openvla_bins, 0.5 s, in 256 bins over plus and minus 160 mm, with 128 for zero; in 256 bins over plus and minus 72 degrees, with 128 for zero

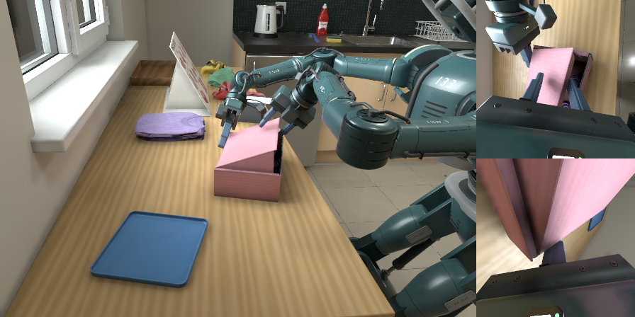R -46 -44 1071, -27 91 -32, 12 -30 -95, 0. L 92 -82 1013, -52 52 68, 81 56 18, 47. Base. Camera 488, 4 -90 -43

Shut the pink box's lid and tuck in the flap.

128 128 128 128 128 128 1 134 137 131 125 136 113 104 128 128 128
